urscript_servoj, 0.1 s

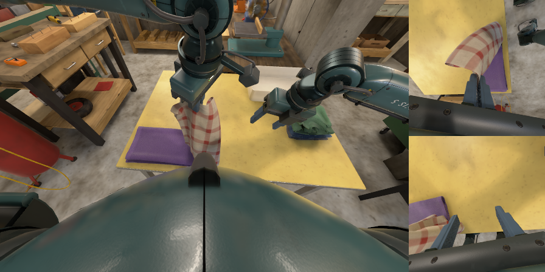R joints 74 64 -71 131 -100 80 73, 393 -192 993, 25 23 -94, -10 -96 -26, 69. L joints 118 16 -95 114 -79 89 -27, 366 18 1089, 25 9 -96, -82 54 -16, 4. Torso joints 406. Base. Head 0 54. Camera 102 0 1324, 58 0 -81, 0 -100 0
servoj([1.2950, 1.1246, -1.2346, 2.2821, -1.7405, 1.3904, 1.2724]) # right
rq_move(96) # right
servoj([2.0536, 0.2879, -1.6611, 1.9886, -1.3707, 1.5534, -0.4697]) # left
rq_move(246) # left
set_torso([0.406])
set_base([0.000, 0.000, 0.0000])
set_head([-0.0008, 0.9480])

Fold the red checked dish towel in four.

servoj([2.0403, 0.3052, -1.6407, 2.0073, -1.3822, 1.5469, -0.6007]) # left
rq_move(241) # left
set_base([0.000, 0.000, -0.0001])
set_head([-0.0008, 0.9469])
